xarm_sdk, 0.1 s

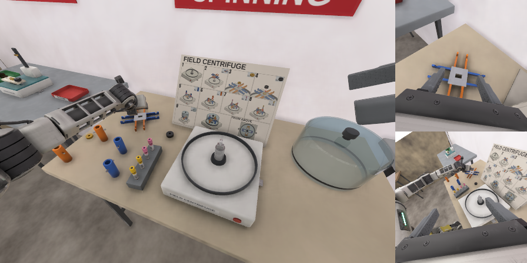R 271 -187 401, 45 71 -54, 77 -62 -16, 110. L 711 256 78, 70 14 -70, 20 -98 0, 74. Base. Head -1 44. Camera 123 -2 486, 72 -2 -69, -2 -100 0
right.set_servo_cartesian([270.7, -186.9, 400.8, -163.9, -55.6, 38.0])
right.set_gripper_position(850)
left.set_servo_cartesian([710.6, 256.2, 78.4, 179.8, -45.3, 11.5])
left.set_gripper_position(572)
base.move(0.0, 0.0, 0.0)
head.move(-1.4, 43.5)

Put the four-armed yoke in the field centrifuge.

right.set_servo_cartesian([270.8, -187.2, 400.7, -163.9, -55.7, 38.0])
left.set_servo_cartesian([710.9, 257.1, 74.0, 179.8, -45.0, 11.4])
base.move(-0.2, 0.0, 0.0)
head.move(-1.3, 43.4)
